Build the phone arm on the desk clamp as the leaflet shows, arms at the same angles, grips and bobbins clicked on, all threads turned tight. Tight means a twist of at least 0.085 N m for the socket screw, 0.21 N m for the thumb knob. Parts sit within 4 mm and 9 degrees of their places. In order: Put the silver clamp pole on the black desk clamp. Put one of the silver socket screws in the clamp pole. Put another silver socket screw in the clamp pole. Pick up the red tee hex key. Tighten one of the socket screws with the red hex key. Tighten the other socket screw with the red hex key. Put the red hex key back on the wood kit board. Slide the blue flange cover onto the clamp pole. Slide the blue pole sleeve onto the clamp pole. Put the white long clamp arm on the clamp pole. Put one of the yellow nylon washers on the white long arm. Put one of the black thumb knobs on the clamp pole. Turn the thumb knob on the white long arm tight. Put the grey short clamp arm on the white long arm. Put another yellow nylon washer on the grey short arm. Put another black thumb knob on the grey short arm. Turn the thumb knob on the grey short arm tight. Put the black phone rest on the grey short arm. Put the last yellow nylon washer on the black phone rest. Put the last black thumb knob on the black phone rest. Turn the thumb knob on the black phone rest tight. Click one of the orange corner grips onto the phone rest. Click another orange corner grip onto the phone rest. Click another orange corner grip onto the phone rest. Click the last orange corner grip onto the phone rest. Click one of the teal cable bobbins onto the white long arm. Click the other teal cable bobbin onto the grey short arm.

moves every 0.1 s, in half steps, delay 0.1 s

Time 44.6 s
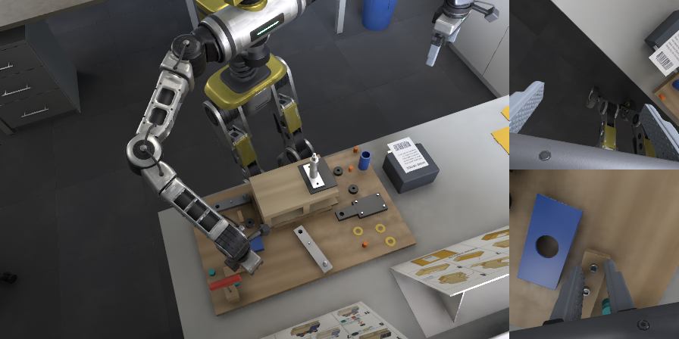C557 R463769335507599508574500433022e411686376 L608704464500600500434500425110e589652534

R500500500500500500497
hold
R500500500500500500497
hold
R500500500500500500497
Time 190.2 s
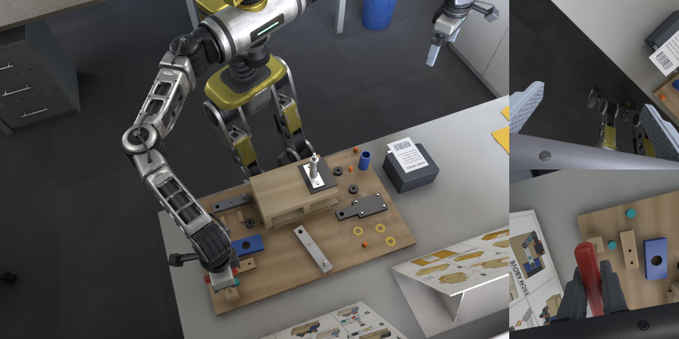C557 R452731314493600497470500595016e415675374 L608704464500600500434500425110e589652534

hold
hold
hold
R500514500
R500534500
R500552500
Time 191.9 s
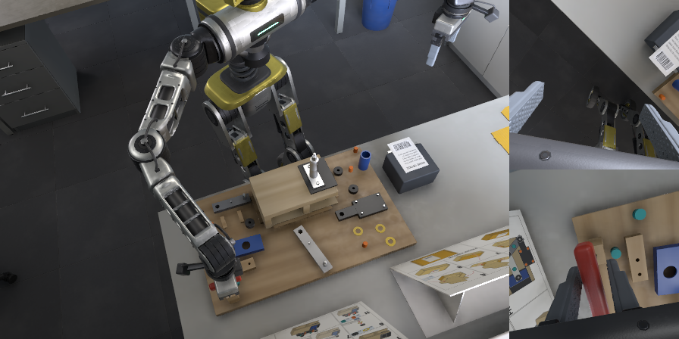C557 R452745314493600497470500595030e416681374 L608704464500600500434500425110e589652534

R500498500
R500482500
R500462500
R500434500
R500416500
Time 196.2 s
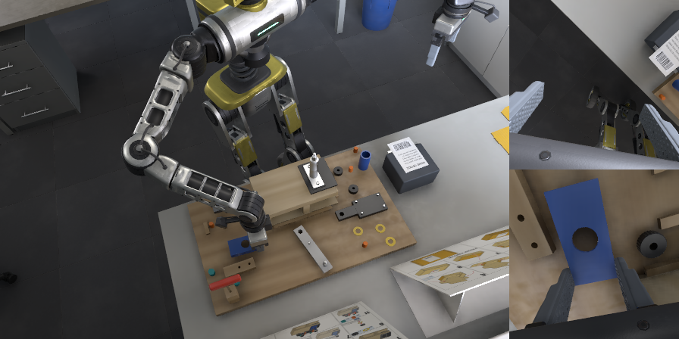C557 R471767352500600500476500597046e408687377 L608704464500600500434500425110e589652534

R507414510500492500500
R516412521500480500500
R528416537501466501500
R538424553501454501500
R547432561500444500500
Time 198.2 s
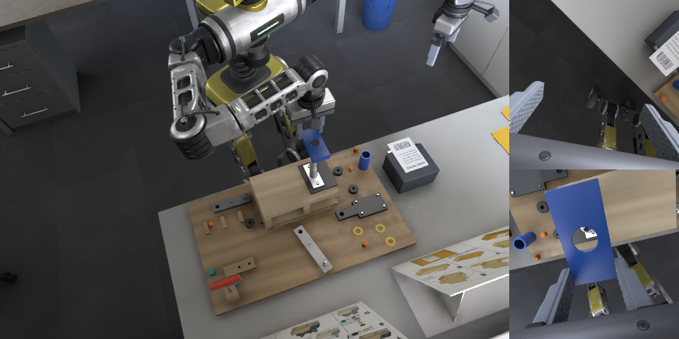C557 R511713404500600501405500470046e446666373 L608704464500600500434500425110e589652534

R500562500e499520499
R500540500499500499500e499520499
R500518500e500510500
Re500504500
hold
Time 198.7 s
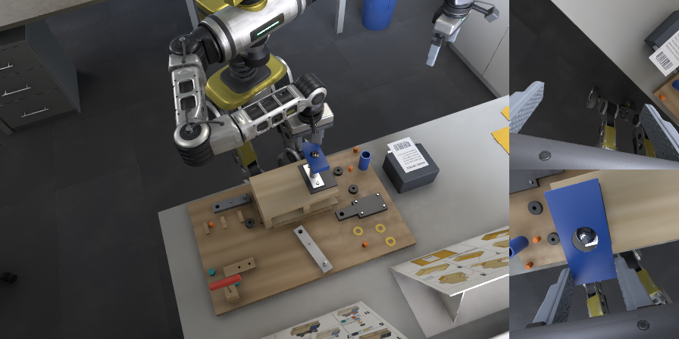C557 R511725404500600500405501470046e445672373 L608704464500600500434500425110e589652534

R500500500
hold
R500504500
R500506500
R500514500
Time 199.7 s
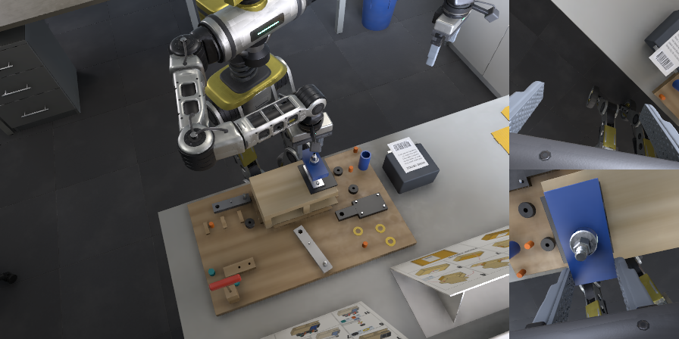C557 R510736403500600500405499470046e446677373 L608704464500600500434500425110e589652534

R500558500
R501548501
R500534500
R500518500
R500506500
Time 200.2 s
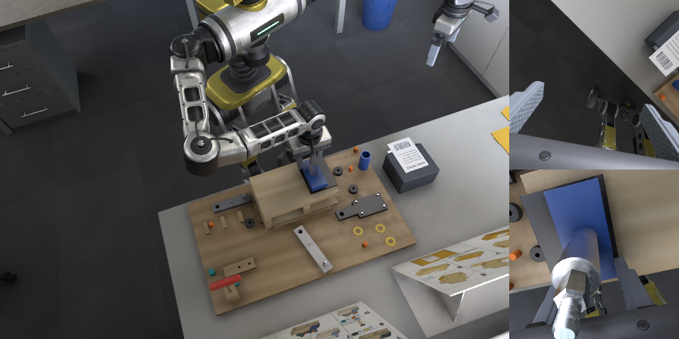C557 R511749403500600500405500470046e446684373 L608704464500600500434500425110e589652534

hold
hold
R500502500500500500515
hold
R500502500
hold
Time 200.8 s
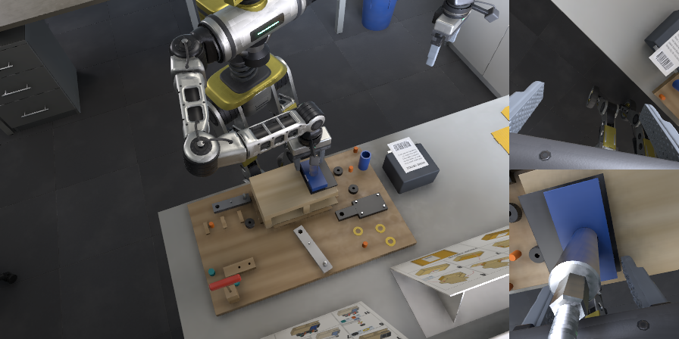C557 R511749403500600500405500470061e446685373 L608704464500600500434500425110e589652534

R500492500
R500478500
R504462501e503474497
R513452504500502500500
R531458508501504501485
R553472511501506501500
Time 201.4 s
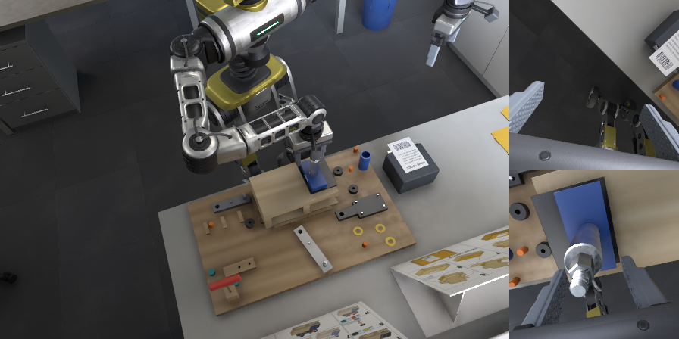C557 R512742404500600500405500470061e447681373 L608704464500600500434500425110e589652534

R571492518500508500500
R586510523500510500500
R593520524500510500500
R595522524499510499500
R594524523499510499500
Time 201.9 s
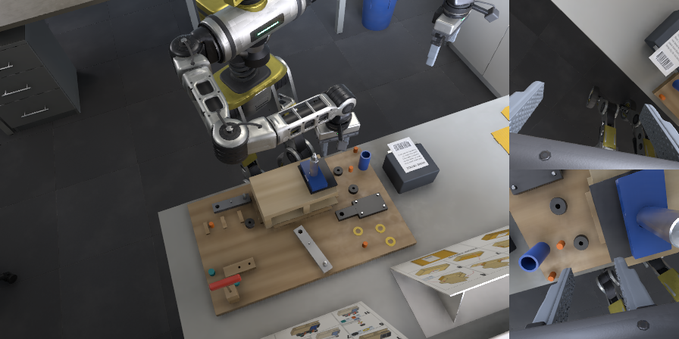C557 R529740408499600500403499477046e466681379 L608704464500600500434500425110e589652534

R590528521499510499500
R577534518499508499500
R557540512500506497500
R536542509500504497500
R517538502
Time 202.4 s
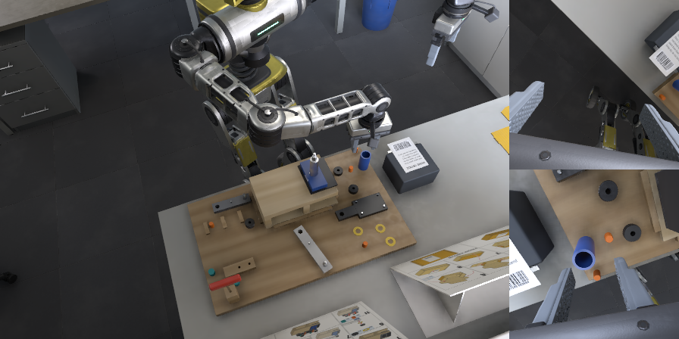C557 R553748414499600500401499486046e485685393 L608704464500600500434500425110e589652534

R507524501500502500500
R501510499
R500502500
hold
hold
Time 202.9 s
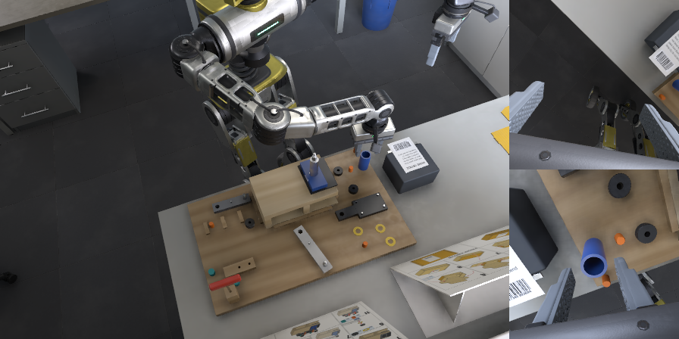C557 R555754414499600500401499487046e487688396 L608704464500600500434500425110e589652534

R500516500499500499500
R500530500
R500534500
R500528500500498500500
R500518500
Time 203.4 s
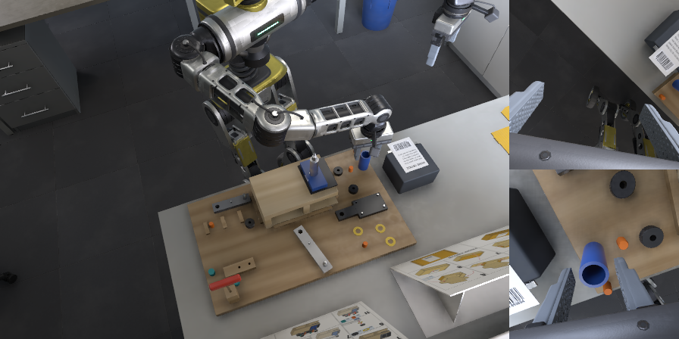C557 R555760414500600499401500487046e487691396 L608704464500600500434500425110e589652534

hold
R500502500
R500500500500500500466
hold
hold
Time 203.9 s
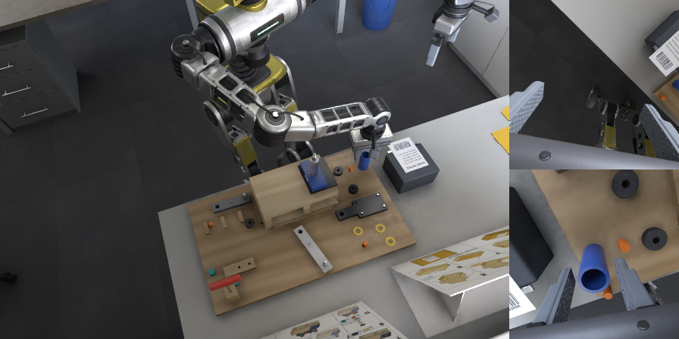C557 R555761414500600500401500486046e487692397 L608704464500600500434500425110e589652534

hold
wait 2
R500486500
R500470500
R496446496
R487426493
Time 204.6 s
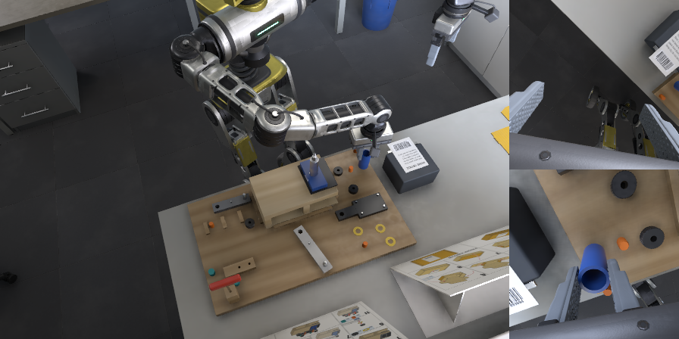C557 R555758414500600500401500486030e487691396 L608704464500600500434500425110e589652534

R470416485
R454414479
R441416472
R433418467
R428420465
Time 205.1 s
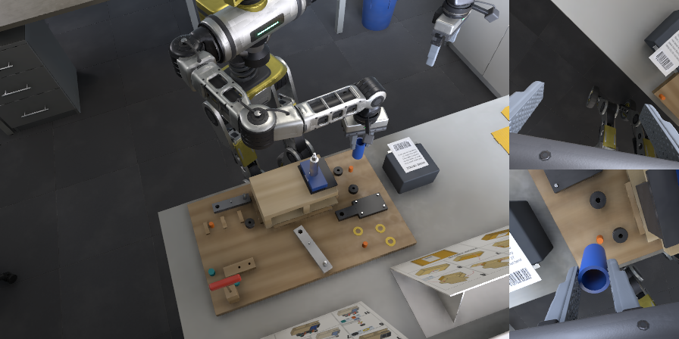C557 R546737410501600499401500486030e478679386 L608704464500600500434500425110e589652534

R428422465
R428422465
R430422464
R431424465
R434434468
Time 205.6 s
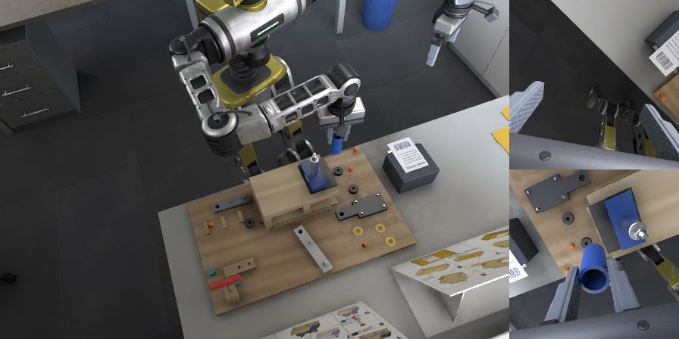C557 R527715400501600499401501486030e459669377 L608704464500600500434500425110e589652534

R445458473
R458484480500500500500
R476508488
R490520496
R499518499
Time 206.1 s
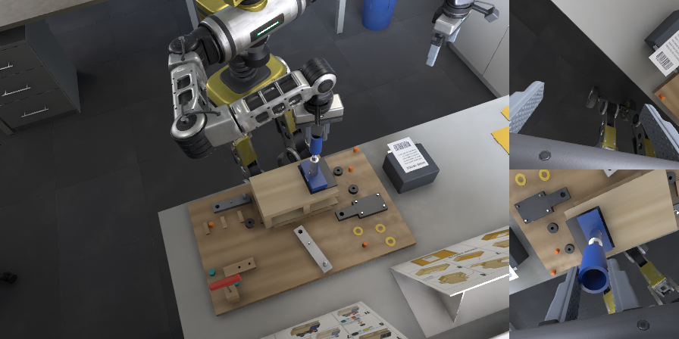C557 R514706394501600499401501486030e446666373 L608704464500600500434500425110e589652534

hold
R500500500
hold
R500500500
R500506500
R500514500
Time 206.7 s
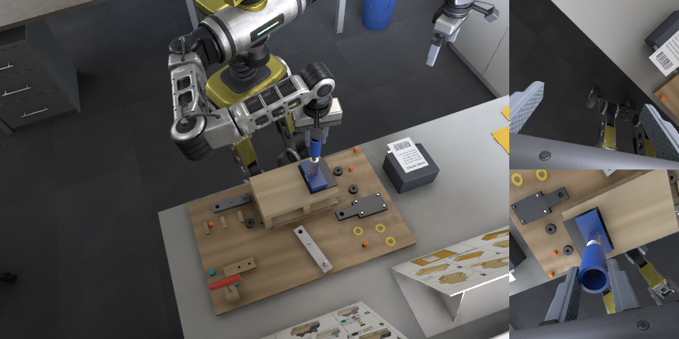C557 R514709394500600500401500486030e446667373 L608704464500600500434500425110e589652534

R500528500
R500538500
R500540500
R500538500
R500548500e500514500
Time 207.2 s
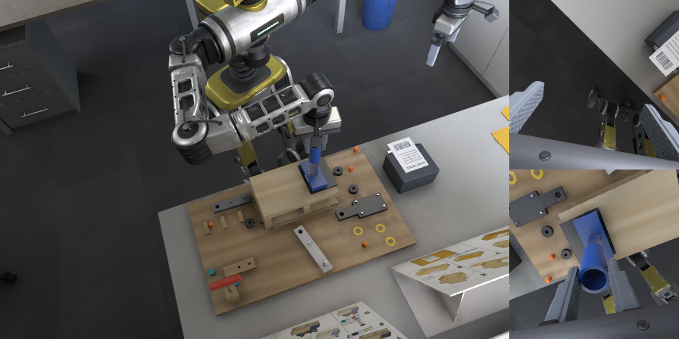C557 R514717394500600500401500486030e445671373 L608704464500600500434500425110e589652534

R500560500
R500564500
R500560500
R500542500
R500524500
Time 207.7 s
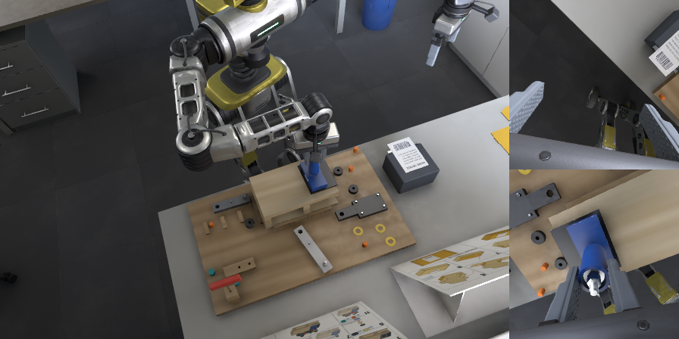C557 R514731394500600500401500486030e445677373 L608704464500600500434500425110e589652534

R500510500
hold
hold
R500500500500500500516
hold
hold
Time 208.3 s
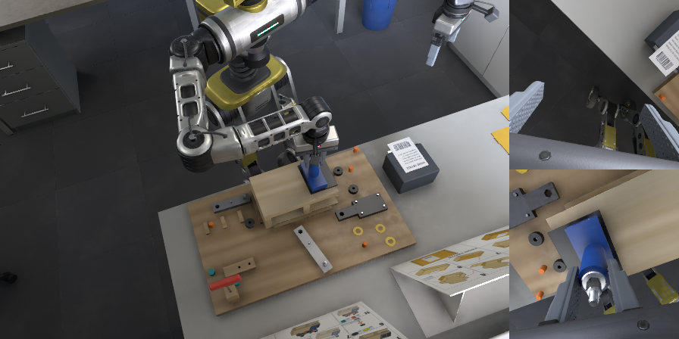C557 R514735394500600500401500486035e445679373 L608704464500600500434500425110e589652533

hold
R500492500
R500478500
R500454500
R500430500
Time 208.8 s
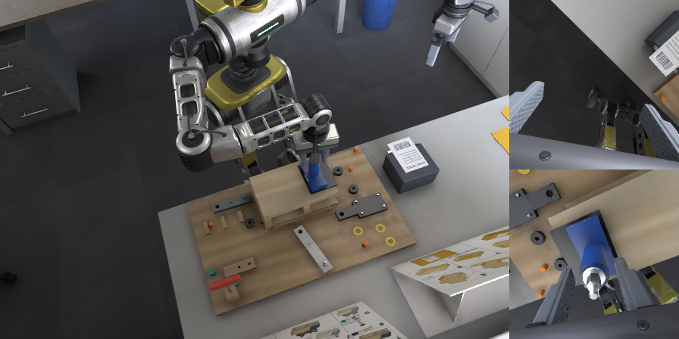C557 R514731394500600499401500486046e445678373 L608704464500600500434500425110e589652533

R500414500
R501410499500496500500
R500426492500480500497
R497456483499460501500
R495492473499440501500
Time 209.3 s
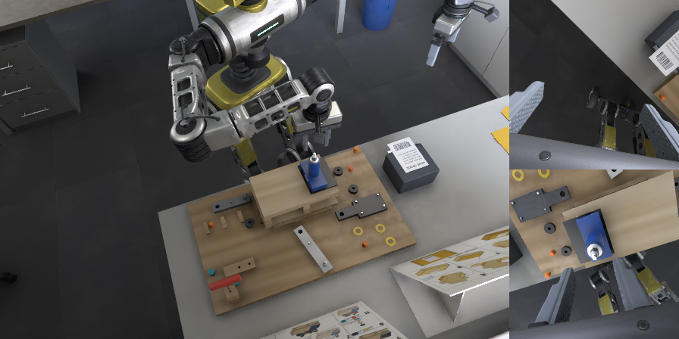C557 R514710393501600499403501476043e445668373 L608704464500600500434500425110e589652533

R496522463500420500500
R496542458501408501500
R494550456500402500500
R494552456500400500500e479522496
R493552458500400500500e483516498
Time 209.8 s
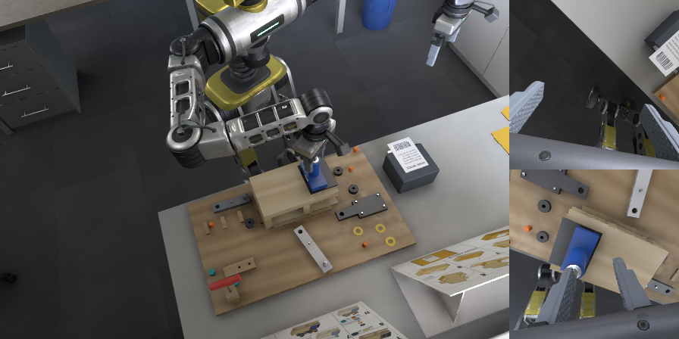C557 R512718383501600500449500414043e442673372 L608704464500600500434500425110e589652534

R493550455500400500500
R494550456500398500500
R494550456499398499500
R494552456499400499500
R494550456500400500500
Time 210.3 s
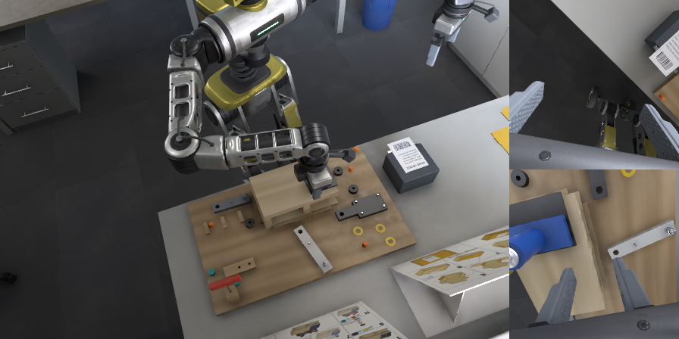C557 R511731372500600500531500405043e438678372 L608704464500600500434500425110e589652534

R494550456500400500500
R494550456500400500500
R494550456499400499500
R494552456499400499500
R492552456500400500500
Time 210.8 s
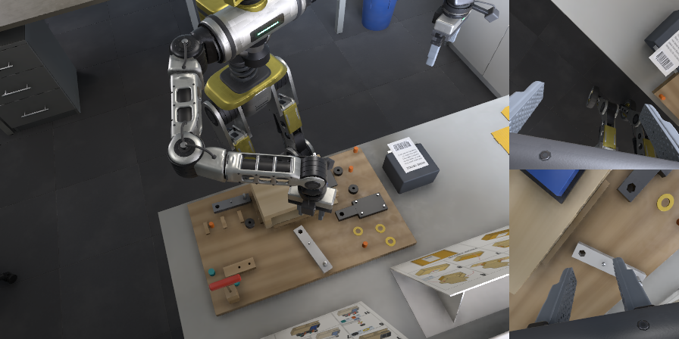C557 R509746359500600501597500476043e438684372 L608704464500600500434500425110e589652534

R493550461500406500500
R498548465499418499500
R498542473499438499500
R497532483500462500500
R498520493500480500500
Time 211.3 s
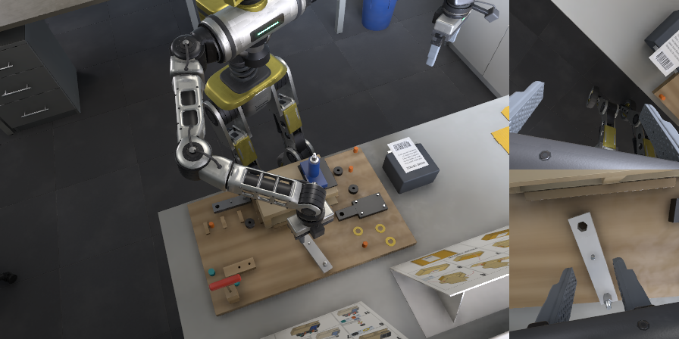C557 R507759350500600501588500547043e441689373 L608704464500600500434500425110e589652534

hold
hold
hold
hold
R500510500
R500524500497502500500
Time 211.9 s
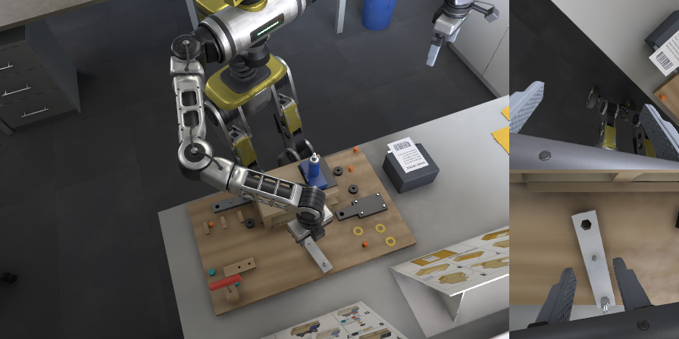C557 R507761349500600501586500551043e441690374 L608704464500600500434500425110e589652534

R500544500
R500554500
R500544500
R500528500
R500514500
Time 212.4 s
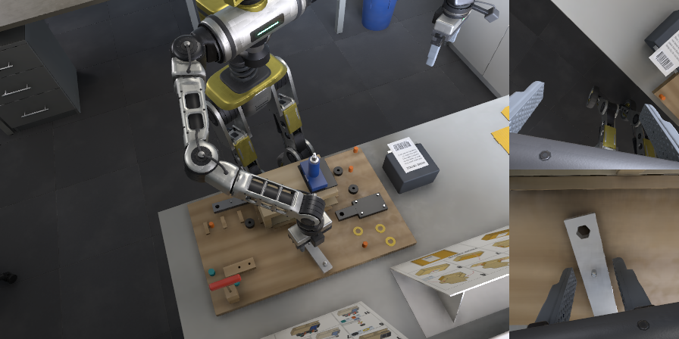C557 R507771349500600499586500551043e443695375 L608704464500600500434500425110e589652534

hold
hold
R500500500500500500467
hold
hold
hold
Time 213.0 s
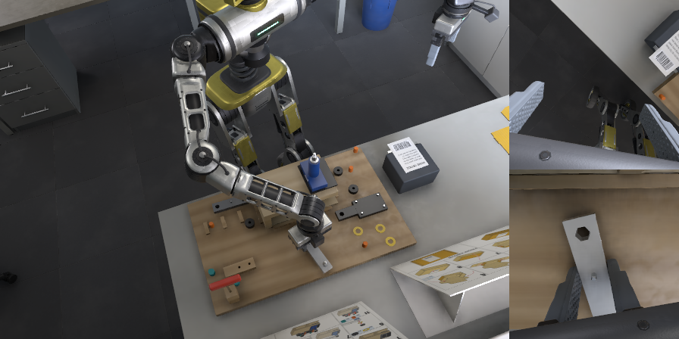C557 R507773349500600499586500551029e444695375 L608704464500600500434500425110e589652534

hold
hold
R500486500
R500470500
R500444500
R500422503500502500500
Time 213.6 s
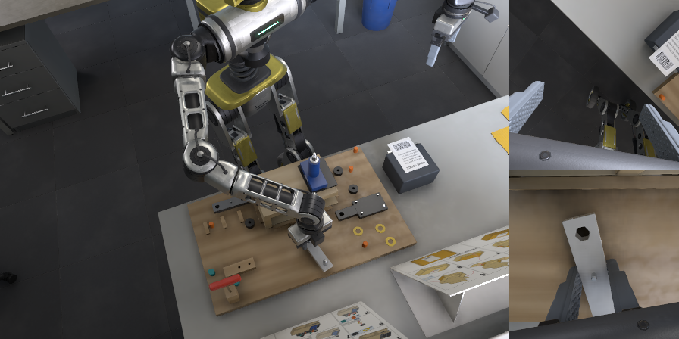C557 R507769349500600499586500551029e443694375 L608704464500600500434500425110e589652534

R499408510500514500500
R498404523501530501500
R496406543501552501500e480454492
R495412558500570500500
R493416568500584500500
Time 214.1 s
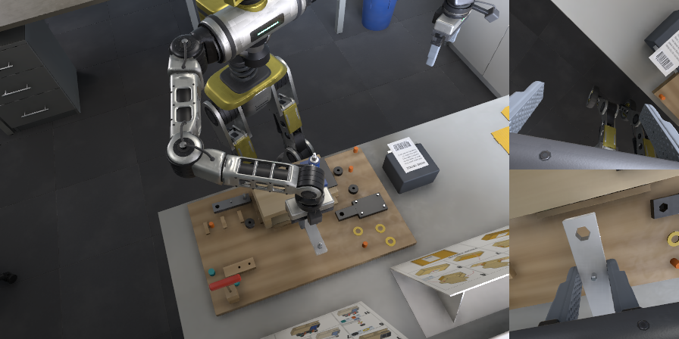C557 R507746354500600499595500530029e437683372 L608704464500600500434500425110e589652534

R494418571501590501500
R494420574501592501500
R492420575500592500500
R492418575500594500500
R492422572501592499500e506458503
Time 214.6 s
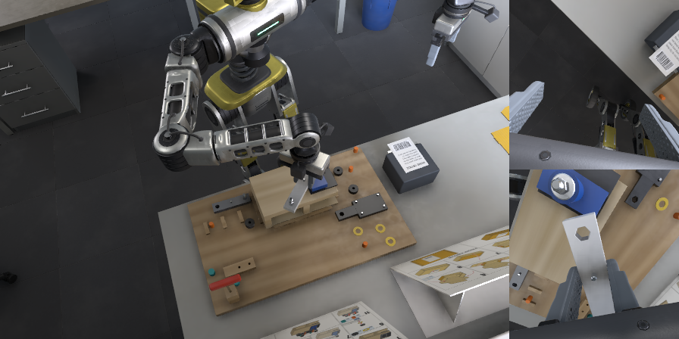C557 R505722376500600499583500444029e433675372 L608704464500600500434500425110e589652534

R495440567503582500500
R496462557501570501500
R498500540501550501500
R499532524500530500500
R499544510500514500500
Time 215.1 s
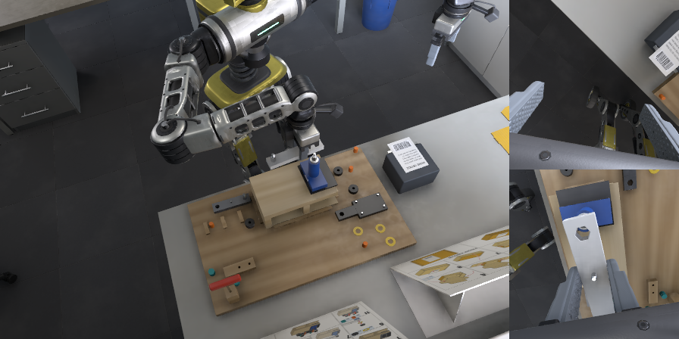C557 R504713390499600500533500406029e435668372 L608704464500600500434500425110e589652533

R500536503
R499522501
hold
hold
hold
R500504500
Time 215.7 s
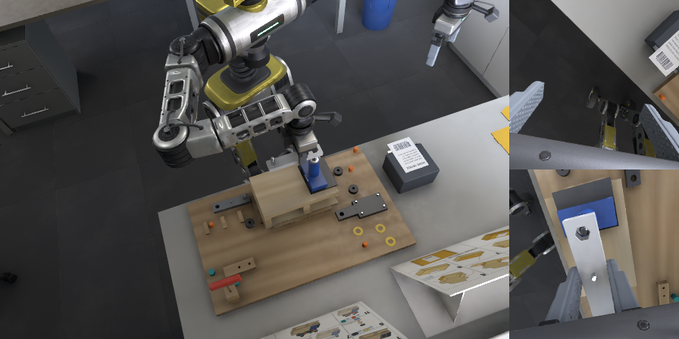C557 R503719391499600500530500405029e434671372 L608704464500600500434500425110e589652533

R497510500501500499500
R496520502
R497524500
R500518500499502499500
R500508500
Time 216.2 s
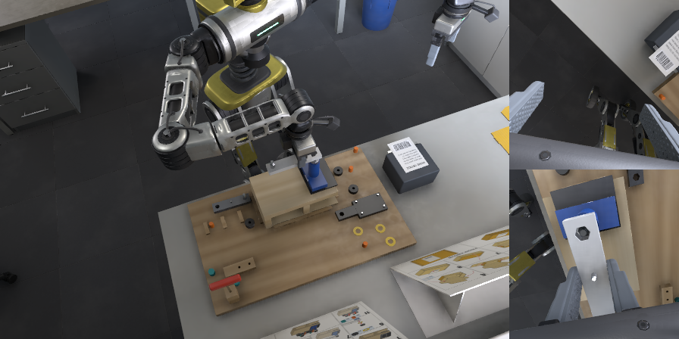C557 R503723391500600501530501405029e433673372 L608704464500600500434500425110e589652534

R500504500500500500500
hold
hold
hold
R500504500
R500510500
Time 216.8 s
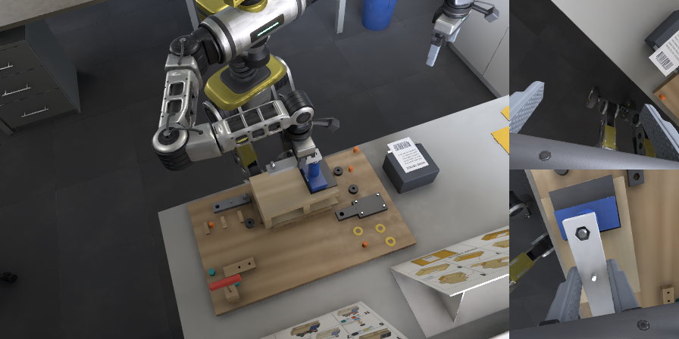C557 R503725391500600500530500404029e433674372 L608704464500600500434500425110e589652534

R500514500
R500514500
hold
hold
hold
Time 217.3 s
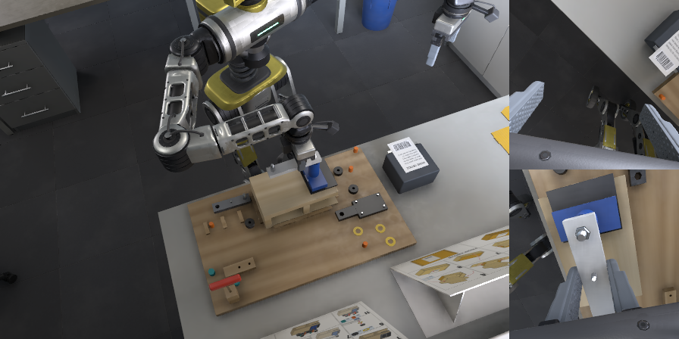C557 R503728391501600500530500404029e433675372 L608704464500600500434500425110e589652534

R500500500500500500515
hold
hold
hold
R500492500
R500478500
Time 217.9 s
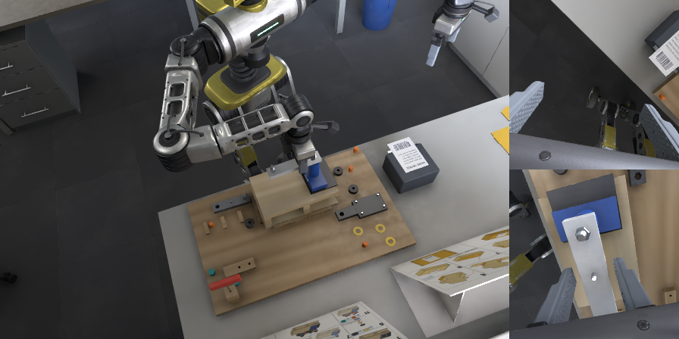C557 R503728391501600500530500404044e433675372 L608704464500600500434500425110e589652534

R497462497500504500500
R490448490500514500500
R477444475500530500500
R463452457500548500500
R449466443500566500500
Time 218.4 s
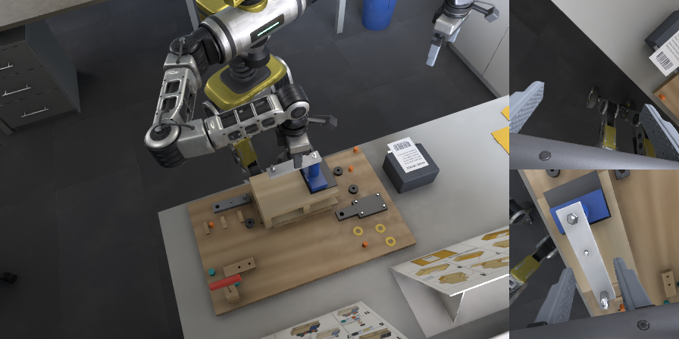C557 R499716387501600500514500401044e430671372 L608704464500600500434500425110e589652534

R440476432500580500500
R434482427501586501500e432490513
R431484424500588503500
R431486424499590501500
R433486426500590500500
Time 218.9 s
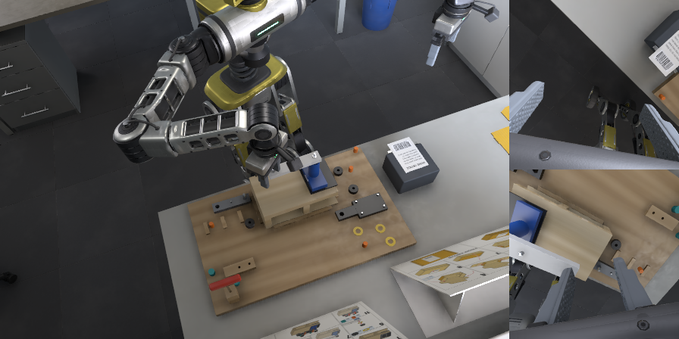C557 R482710368500600500441500419044e413668375 L608704464500600500434500425110e589652534

R434486430500584500500
R440486435499578501500
R452490446499564501500
R465492461500546500500
R478496477500526500500
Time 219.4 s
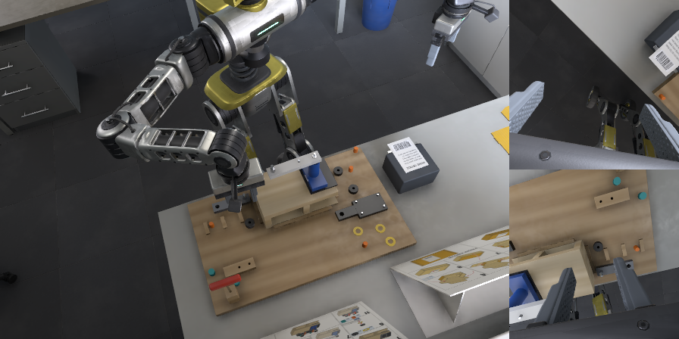C557 R467706352501600500403501477044e403669379 L608704464500600500434500425110e589652534

R491498489499512501500
R499500499499502501500
R501500501
hold
B500500497
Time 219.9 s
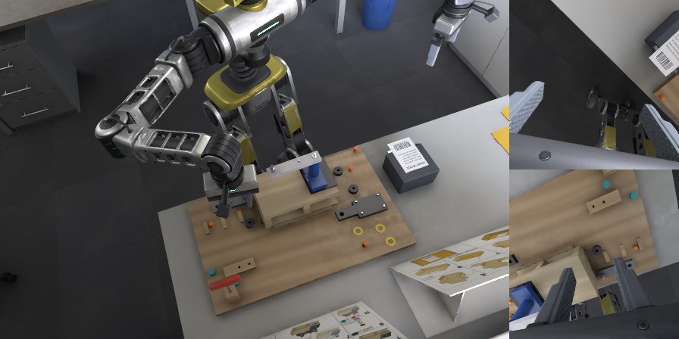C557 R465706350500600500401500485044e401669379 L608704464500600500434500425110e589652534

B500500489
B500500477
L499500499 B500500464
R497500500 B500500452
R497500500 L500500497 B500500443
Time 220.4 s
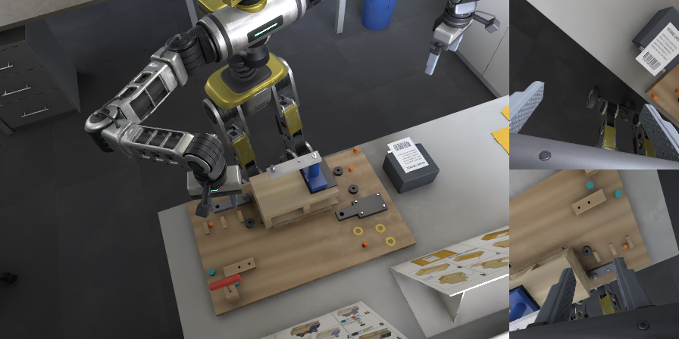C557 R453706350500600500400500493044e395669384 L605704452500600500428500431110e591652526

B500500436
L499500499 B500500430
B500500425
R499500501 B500500422
B500500423
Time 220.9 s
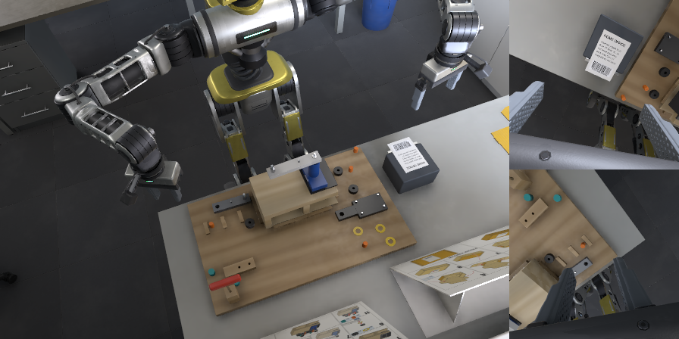C557 R417706359500600500402500519044e370669406 L590704419500600500413500452110e596652494

B500500425
R500500500 B500500430
B500500436
B500500443
R501500499 B500500453
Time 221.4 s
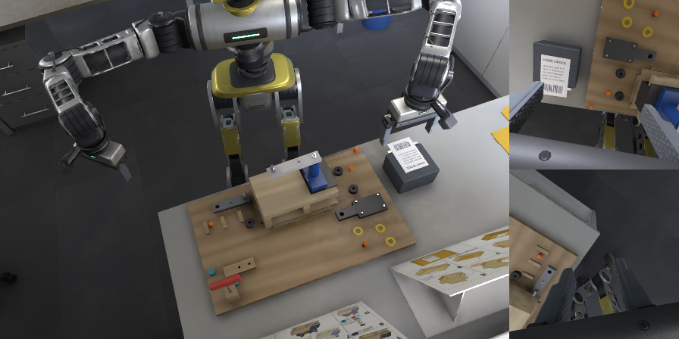C557 R384706378500600500410500544044e351669436 L567704389500600500403500476110e592652460

B500500464
L501500501 B500500476
R503500500 B500500488
R504500498 L504500501
L503500500
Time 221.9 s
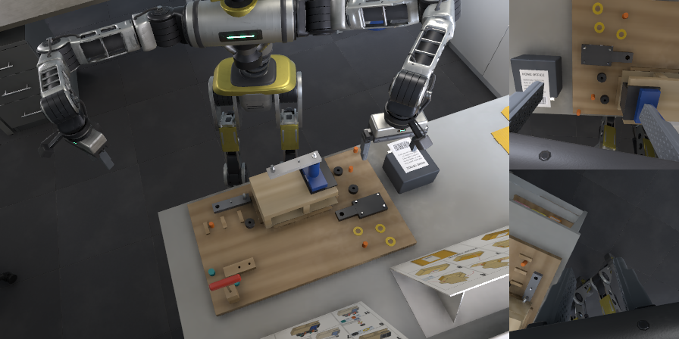C557 R374706387500600500415500553044e345669450 L557704380500600500401500486110e588652445

hold
R497500500
hold
hold
hold
L497514494500504500460
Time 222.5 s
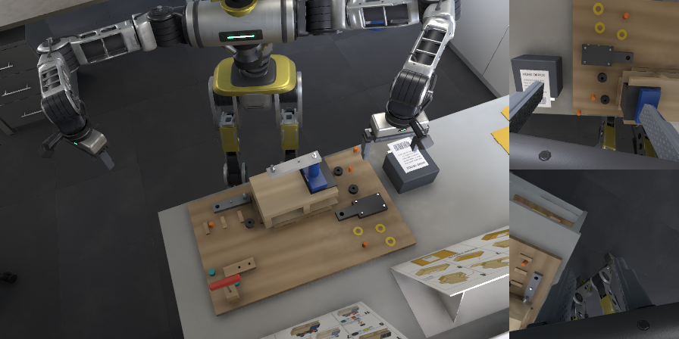C557 R374706386500600500415500553044e345669450 L557704380500600500401500486110e588652446

L494532489500510500460e500520486
L490554482500518500460
L487572476500524500472
L481586471500528500500
L481594468500530500500e485534458
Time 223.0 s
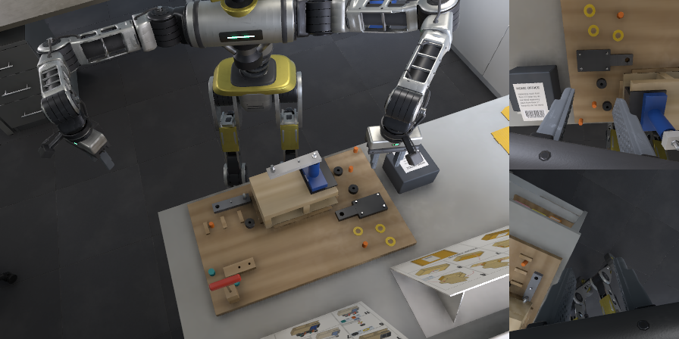C557 R374706386500600500415500553044e345669450 L555715377500600500400500498042e587656441

L479598467500530500500
L479598467500530500500
L479596467497532500500
L479596467497532500500
L481596468500530500500e462538453
